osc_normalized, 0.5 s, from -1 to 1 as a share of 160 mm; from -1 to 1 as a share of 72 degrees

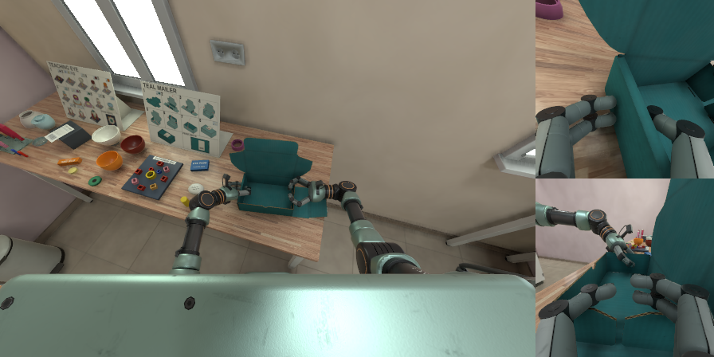R 478 -85 81, 6 100 -7, 99 -5 10, 18, tips 0 -19 130, 12 15 130, -12 17 131. L 528 102 30, 61 -54 -58, -45 -84 31, 13, tips 0 12 127, 12 -18 131, -12 -18 130. Base. Head 0 57. Camera 121 0 738, 54 0 -84, 0 -100 0

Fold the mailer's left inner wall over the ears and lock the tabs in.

[0.000, 0.001, 0.003, 0.000, 0.002, 0.002, 0.77, 0.000, 0.007, -0.004, 0.000, 0.000, 0.000, 0.000, -0.013, -0.004, 0.000, 0.000, 0.000, 0.000, 0.000, 0.000, 1.00, 0.000, -0.006, -0.003, 0.000, 0.008, -0.003, 0.000, 0.000, 0.000, 0.000, 0.000, 0.000, 0.000, 0.000]
